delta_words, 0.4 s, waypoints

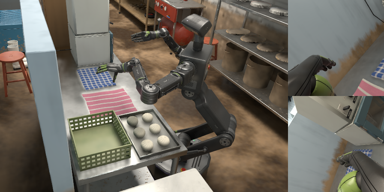R 6 674 1826, -56 -5 -83, -81 24 53, 96, tips 15 -12 123, 21 106 124, 4 106 125, -13 107 122, -28 104 102. L -190 812 1449, -51 85 11, 85 52 -10, 96, tips 15 12 123, 21 -106 124, 4 -106 125, -13 -107 122, -28 -104 102. Camera 1804, 4 55 84, 100 -7 0

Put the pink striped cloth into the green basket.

R right 0 tipaway 0 L right 41 down 62 near 16 tipnear 2 ccw 11 tipright 17m500500500
